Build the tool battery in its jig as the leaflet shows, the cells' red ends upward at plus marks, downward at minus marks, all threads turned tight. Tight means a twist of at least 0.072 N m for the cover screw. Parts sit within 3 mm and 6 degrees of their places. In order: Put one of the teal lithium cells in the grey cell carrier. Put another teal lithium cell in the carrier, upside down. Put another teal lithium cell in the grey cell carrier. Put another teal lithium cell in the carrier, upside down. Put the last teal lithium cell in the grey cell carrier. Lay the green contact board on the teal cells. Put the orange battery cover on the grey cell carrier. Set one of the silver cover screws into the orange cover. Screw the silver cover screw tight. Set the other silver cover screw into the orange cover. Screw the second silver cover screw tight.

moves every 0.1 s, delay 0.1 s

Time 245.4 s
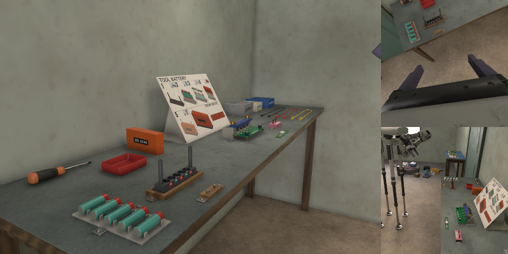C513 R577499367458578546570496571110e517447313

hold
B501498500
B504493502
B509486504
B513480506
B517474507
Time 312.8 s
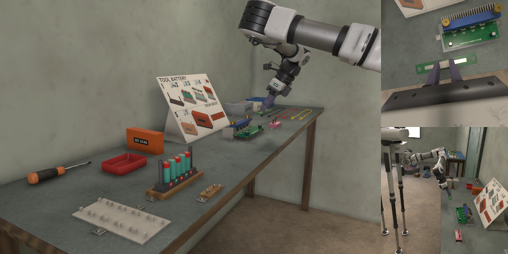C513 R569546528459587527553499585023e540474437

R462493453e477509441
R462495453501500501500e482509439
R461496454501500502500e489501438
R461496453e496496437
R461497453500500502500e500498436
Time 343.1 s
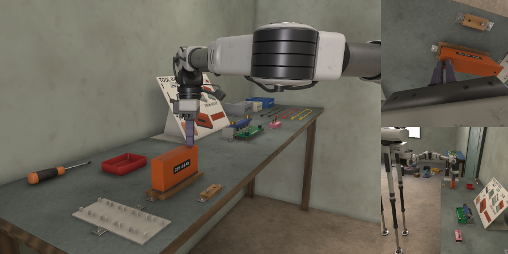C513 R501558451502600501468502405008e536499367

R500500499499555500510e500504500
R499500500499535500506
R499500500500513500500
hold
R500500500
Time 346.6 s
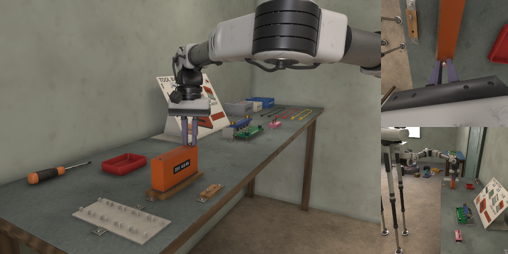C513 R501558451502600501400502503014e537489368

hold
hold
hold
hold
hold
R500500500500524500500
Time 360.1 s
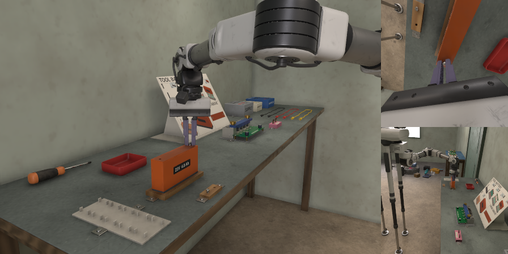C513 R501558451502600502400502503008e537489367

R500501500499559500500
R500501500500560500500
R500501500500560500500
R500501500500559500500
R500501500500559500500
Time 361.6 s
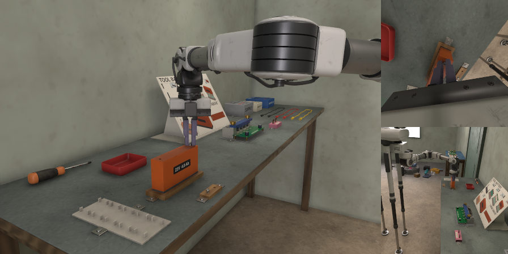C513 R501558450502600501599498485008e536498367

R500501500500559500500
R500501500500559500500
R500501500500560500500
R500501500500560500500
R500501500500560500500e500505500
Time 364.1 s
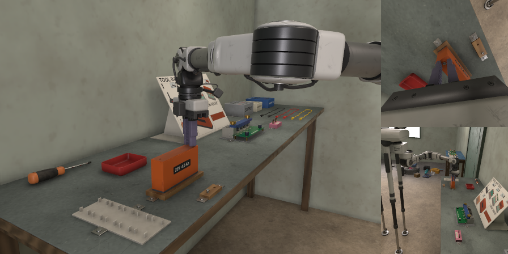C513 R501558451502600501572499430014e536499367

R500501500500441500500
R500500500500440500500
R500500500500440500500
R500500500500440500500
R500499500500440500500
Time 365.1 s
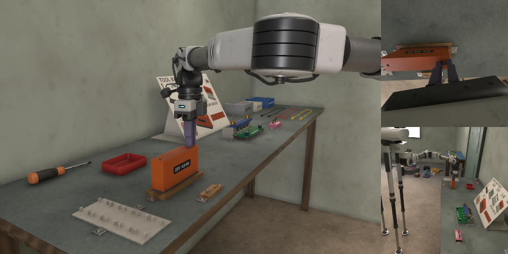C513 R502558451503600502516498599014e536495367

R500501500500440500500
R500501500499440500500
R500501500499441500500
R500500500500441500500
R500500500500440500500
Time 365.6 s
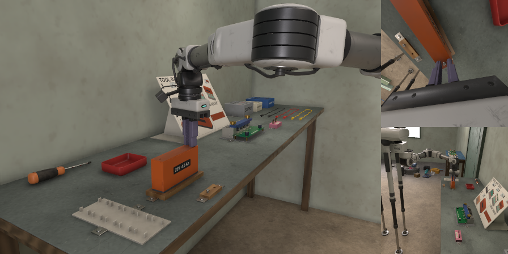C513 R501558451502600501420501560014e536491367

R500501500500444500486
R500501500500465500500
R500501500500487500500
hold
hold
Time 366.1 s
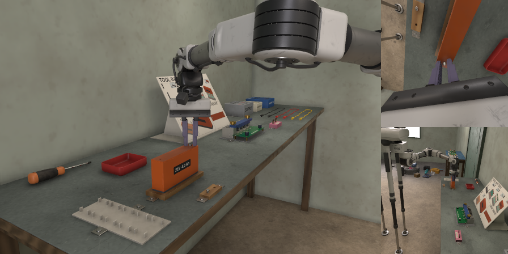C513 R502558451502600501400502499008e537490368

R500501500500500500500
hold
hold
R500502500500525500500e500508498
R500502500500549500500
R500502500500559500500
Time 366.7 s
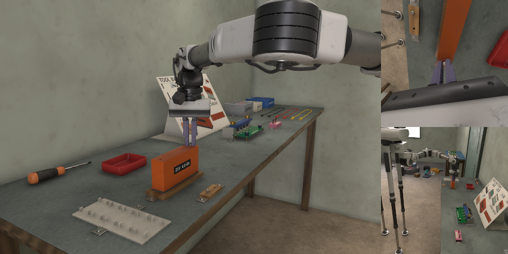C513 R502558451502600501405502532008e536492367

R500502500500560500500
R500502500500561500500
R499502500500561500500
R499502500500561500500
R499502500500561500500e500509498
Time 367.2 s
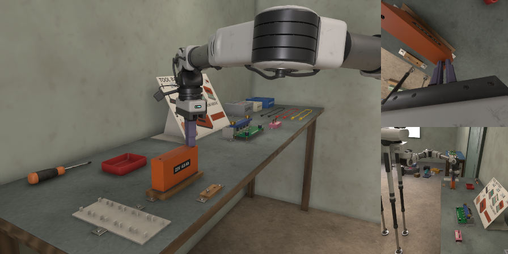C513 R502558451503600501485499599008e536493367

R500502501501561500500
R500502501501561500500
R500502501500561500500
R500502501500561500500
R500502501500561500500
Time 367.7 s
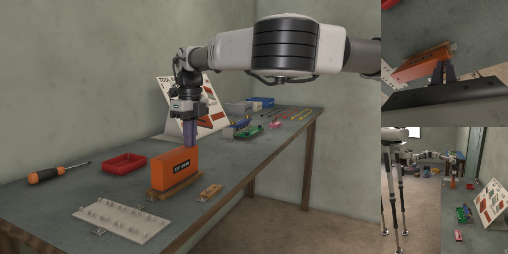C513 R502558450502600501581498559008e536496367

R500502501500561500500
R500502501500561499500e500507499
R501502500500562499500
R501502500500562500500
R500502500500561500500
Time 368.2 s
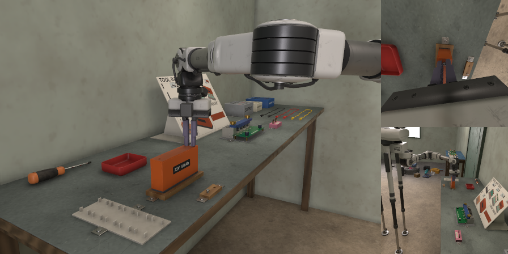C513 R501558451502600501589499455008e536498367

R500502500500561500500
R500502500500561500500
R500502500500561500500e500507499
R499502500500561500500
R499502500500562500500
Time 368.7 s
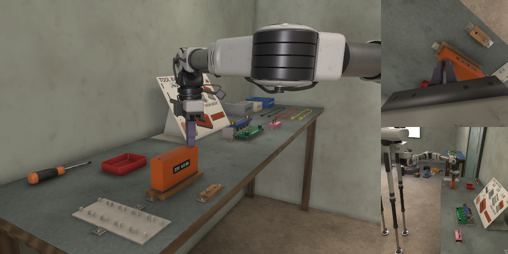C513 R502558451502600501501501400008e536499367

R499502500500562500500
R500502500500561500500
R500502500500557500500
R500502501500537500500
R500502501500515500500e500504500
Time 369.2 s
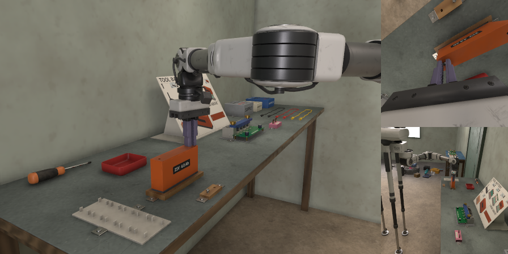C513 R501558450502600501419502441008e536499367

hold
hold
R500500500500500500500
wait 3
R500500500500500500510
R500500500500500500507
hold
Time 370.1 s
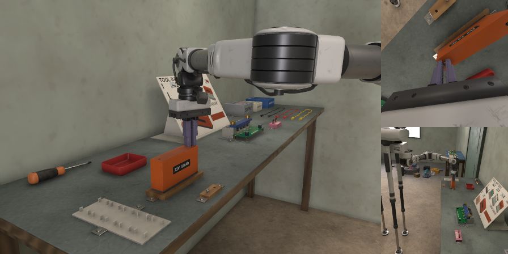C513 R501558450502600501418502443008e536500367

hold
hold
R500494499500498500500
R501487496500493500500
R504488489500481500500
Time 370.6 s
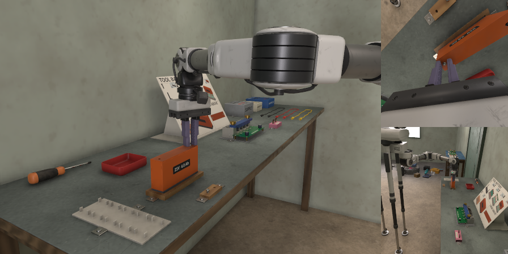C513 R501556450502600501419502441015e536499366

R506495482500469500503
R507500479500459500500
R507502479500454500500
R507503480500451500500
R506504480500450499500
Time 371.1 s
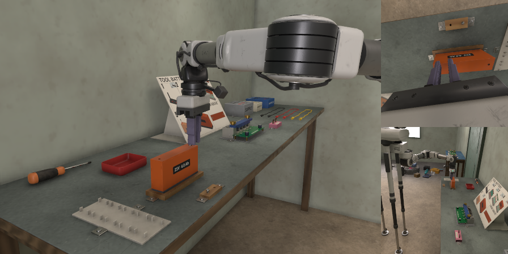C513 R505555441502600501472502404018e541497356

R506505481500450499500
R506505483500450500500
R506505484500450500500
R505506484500451500500
R505507483500451500500
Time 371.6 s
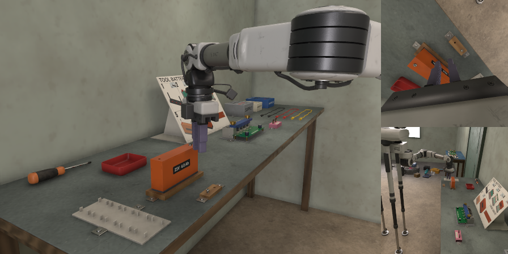C513 R508557431502600502560500420018e547496348

R506508483500450500500e510505487
R505509483500451500500e511505486
R505511484500453499500
R505512486500457499500
R505513487500461500500
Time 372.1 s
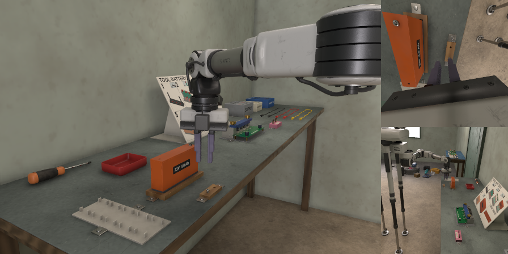C513 R511562423502600502600498495018e553498342

R504514491500468500500
R502515493500474500500
R501515496500483500500
R500514499500492500500
R500509500
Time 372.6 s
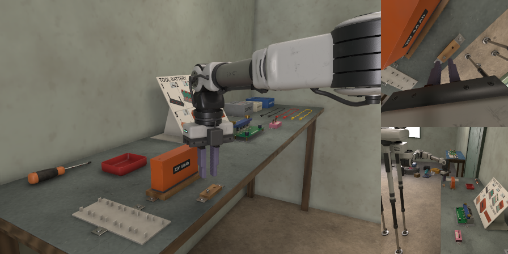C513 R512570419502600502591497541018e555501339

hold
hold
hold
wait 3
R500505500
R500510500
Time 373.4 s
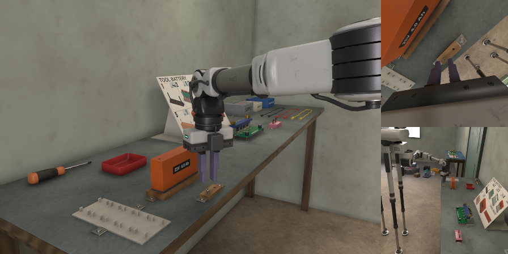C513 R512572419502600502591497542018e554501339

R500513500
R500512499
R500509500
R500507500
R500504500
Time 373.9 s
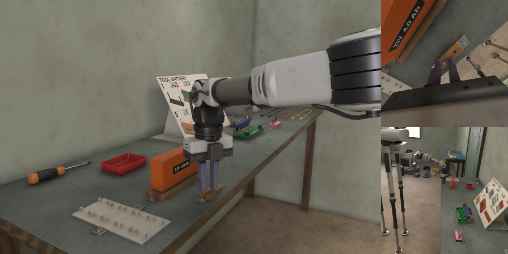C513 R512577419502600502591497542018e554504340

hold
hold
R500500500499500500482
hold
R500500500500500500500
hold
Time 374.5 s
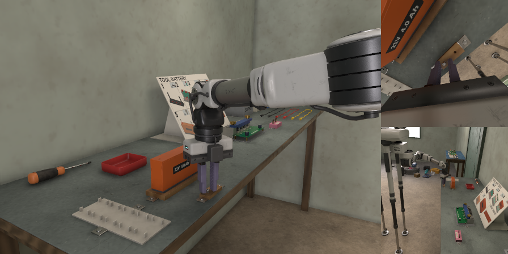C513 R512578419502600501591498542018e554504340

hold
hold
hold
hold
R500489500500497500500
R500478500500493500500
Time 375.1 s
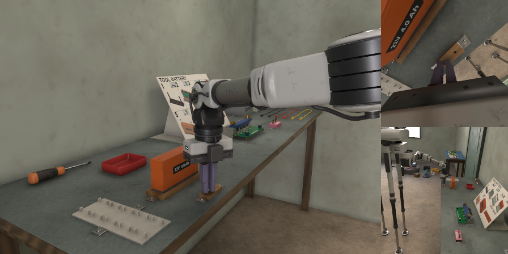C513 R512576419502600502590498543008e554503340

R498472500500480500500
R497472501500467500500e501490499
R494474501500458500500
R492476501500453500500
R490478501500450500500
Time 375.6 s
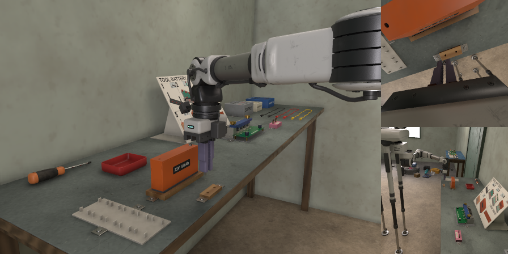C513 R510562419502600502549498587008e554497340

R489481501500450500500
R487483501499450500500
R486485502500451500500
R484487502500451500500
R483488501500450500500
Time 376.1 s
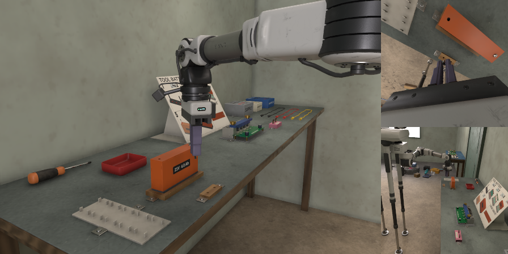C513 R503553420502600502461499592008e552490344

R481490501500450500500
R480491502500450500500
R479493503500451500500e492495511
R479495502500453501500
R479497502500458501500
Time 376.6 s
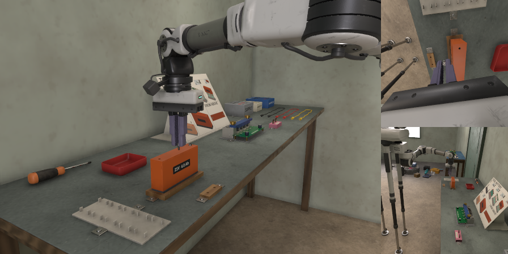C513 R492549421502600502404501527008e548486349

R479499502500463500500
R480502502500469500500
R483504502500475500500
R490508501500485500500
R496510500500493500500
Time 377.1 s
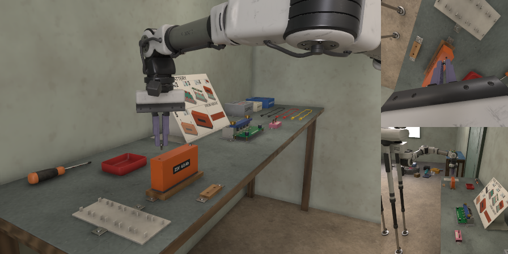C513 R483551422502600502403503476008e544485355

R499507500500497501500
R500503500
R500501500500500500500
hold
R500500500
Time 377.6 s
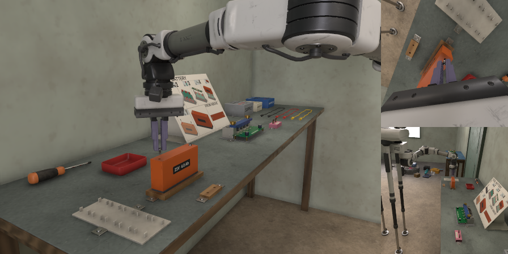C513 R483553422502600502404502473008e544486355

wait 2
R500501500
R499502500
R499503501
R499504501
R499504500
R499505500
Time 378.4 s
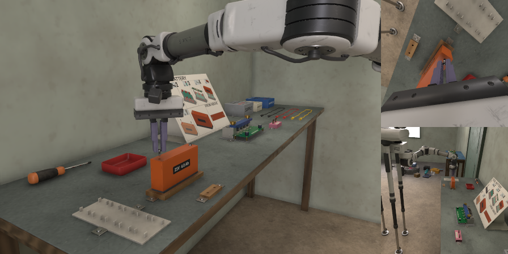C513 R483554422502600502404502473008e544487355

R500505500
R500505500
R500504500
R500505500
R500505500
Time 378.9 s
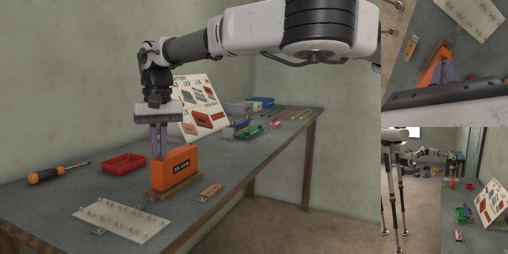C513 R483557422502600502404502473008e543488355

R500506500
R500504500499500500500
hold
hold
R500501500500524500500
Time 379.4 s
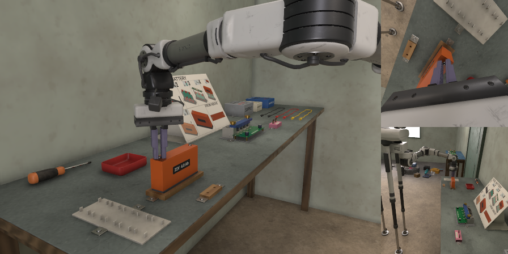C513 R483558422502600502404502473008e543488356

R500500500500548500500
R500500501500558500500
R500500501500559500500
R500500501500559500500
R500500501500559500500e499510499
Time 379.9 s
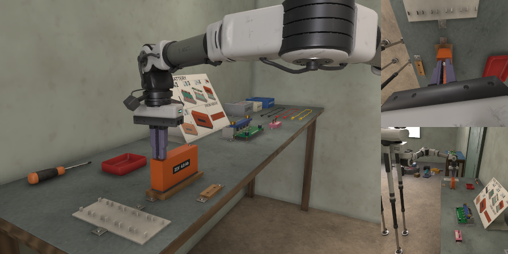C513 R483558422502600502418501557008e543491355

R500500501500559500500
R500500500500559500500
R500500500500559500500
R500500500501559500500
R500500500500559500500
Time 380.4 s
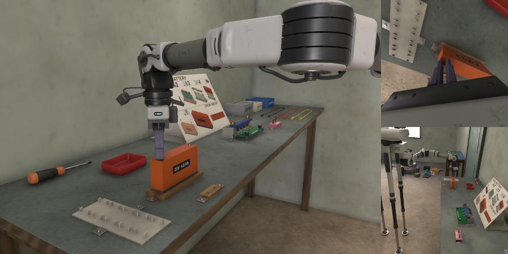C513 R483558422502600501511498599008e543494355

R501500500500559500500
R500500501500559499500
R500500500500559499500
R500500500500559500500e500507499
R500500500501559500500
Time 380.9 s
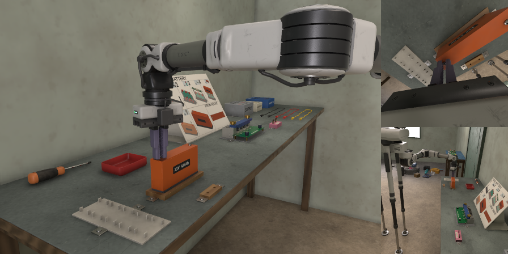C513 R483558422502600501593497537008e543496354

R500500500500559500500
R500500500500559500500
R500500500500559500500
R500500500500559499500
R500500500500559499500
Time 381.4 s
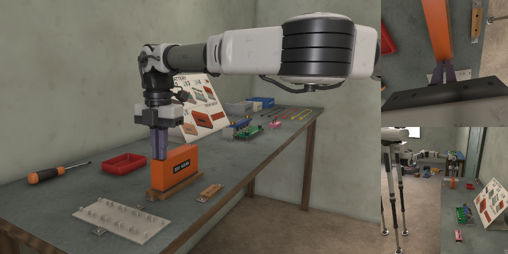C513 R483558422502600502576500435008e543498354

R500500500500558500500
R500499500500559500500
R500499500500559500500e499505501
R500499500500559500500
R500499500500555500510
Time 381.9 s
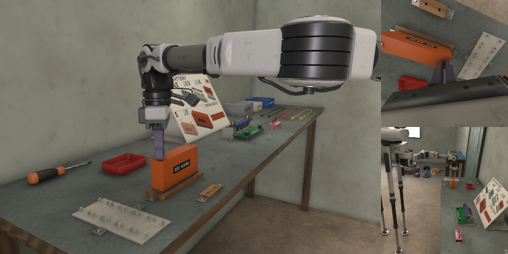C513 R483558422502600502479502402008e543499354

R500499500500535500506
R500499500500513500500
hold
R500500500500496500500
R500501500500476500500
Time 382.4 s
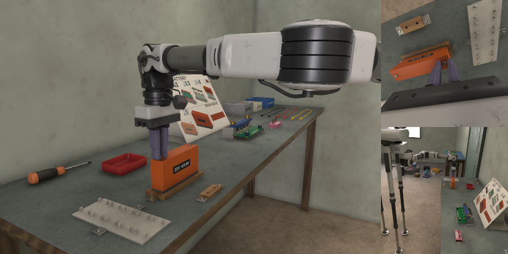C513 R483558422502600502441503419014e543499354

R500501500500453500500
R500500500500442500500
R500500500500441500500
R500500500500441500500
R501500500500440500500
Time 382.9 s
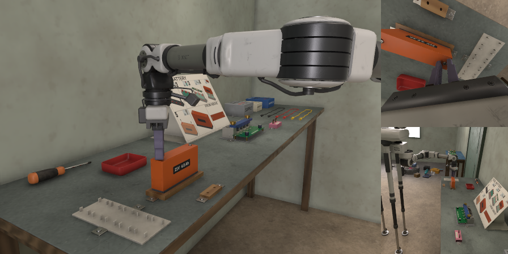C513 R483558422502600502525501403014e543498354

R500500500500440500500
R500500500500440500500e499500501
R500500500500440500500
R500500500500440500500
R500500500500440500500
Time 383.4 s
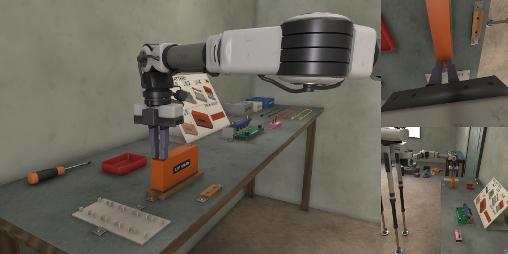C513 R483558422503600502598498478014e543497354

R500500500500441500500
R500500500500441500500
R500500500500440500500
R500500500500440500500
R500500500500440500500
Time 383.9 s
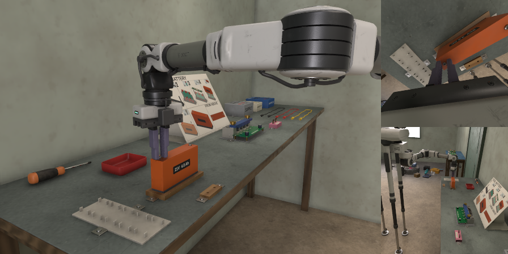C513 R483558422503600502564497577014e543495355

R500500500499440500500
R500500500499441500500e500497501
R500500500500441500500
R500499500500440501500
R500499500500440500500
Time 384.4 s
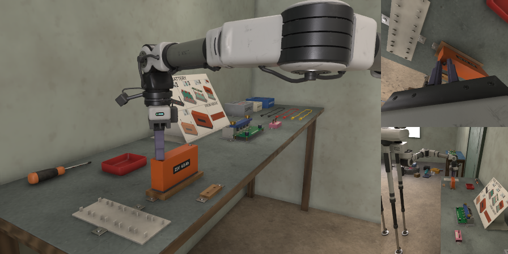C513 R483558422503600502462499592014e543492355

R500500500500440500500
R499500500500440500500
R500500500500441500500
R500500500500441500500e500495501
R500500500500444500486
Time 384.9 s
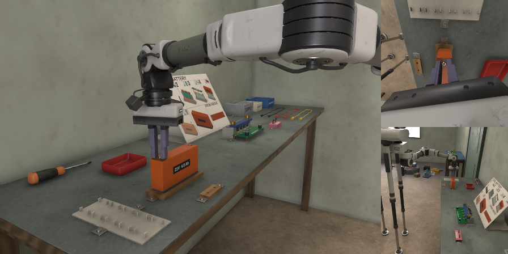C513 R483558422502600502400502509014e543489355

R500500500500464500500
hold
R500500500500498500500
hold
hold
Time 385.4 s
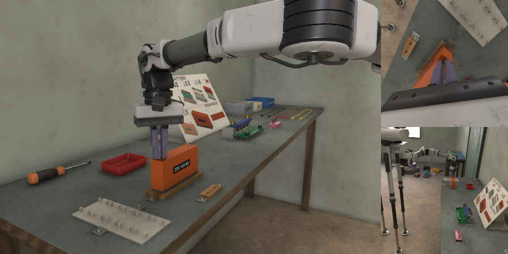C513 R483558422502600502406503466008e543488355

hold
hold
R500500499500525500500
R500501500500549500500
R500501500500559500500
R500501500500559500500e499510499
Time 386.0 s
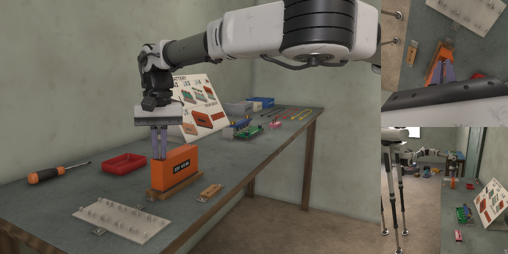C513 R483558422502600502401502511007e543490355

R499501500500559500500
R499501500500560500500
R500501500500560500500
R500501500500560500500
R500501500500560500500
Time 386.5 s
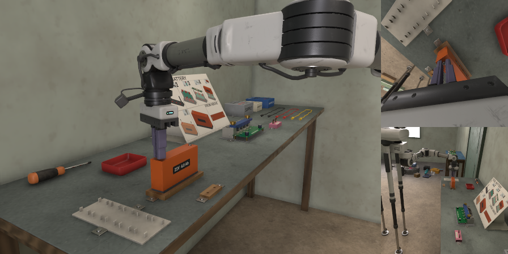C513 R483558422503600502464500593007e543493355

R500501500500560500500
R500501500500560500500
R500501500500559500500e499508500
R500501500500559500500
R500501501501560499500
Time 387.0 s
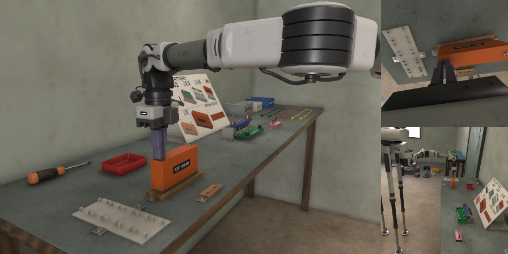C513 R483558422502600501566498575007e543496354

R500500501500560499500
R500500501500560500500
R500501501500560500500
R500500500500560500500
R500500500500560499500
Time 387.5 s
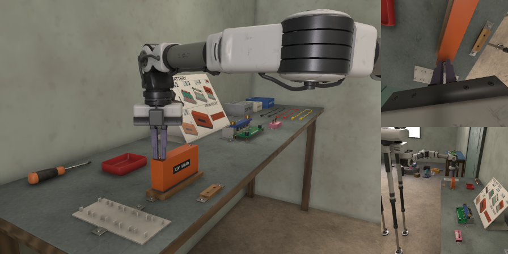C513 R483558422502600501597498475007e543497354

R500500500500559499500
R500500500500559500500
R500500500500560500500e501506498
R500500500500560499500
R500500500500560499500
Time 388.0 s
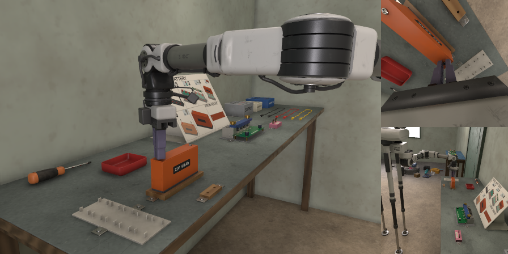C513 R483558422502600501522501403007e543499354

R500500500500560500500
R500500500500556500510
R500500500500535500507
R500500500500513500500
hold
